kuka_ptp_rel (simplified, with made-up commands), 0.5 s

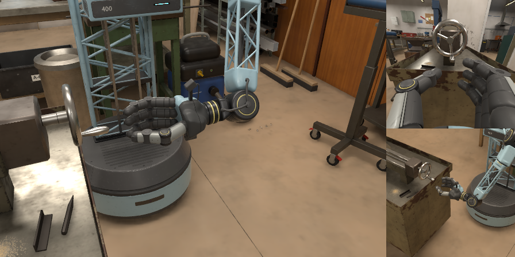R joints -35 79 -32 84 -51 74 -122, 745 -114 810, -1 -100 -1, -100 1 0, 49, tips 0 -33 176, 30 35 178, 0 39 178, -30 30 178. Torso joints 477. Camera 1409 -251 1223, -78 33 -53, 39 92 0

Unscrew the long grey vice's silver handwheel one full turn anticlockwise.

PTP_REL {A1 -1.71, A2 -0.06, A3 1.44, A4 -2.03, A5 1.43, A6 3.34, A7 -1.05}
GRIP(65.4)
SET_thumb({thumb_x 0.0, thumb_y -4.8, thumb_z 0.0})
SET_index({index_x 0.0, index_y 4.5, index_z 1.1})
SET_middle({middle_x 0.0, middle_y 2.1, middle_z 0.4})
SET_ring({ring_x 0.0, ring_y 5.8, ring_z 0.0})
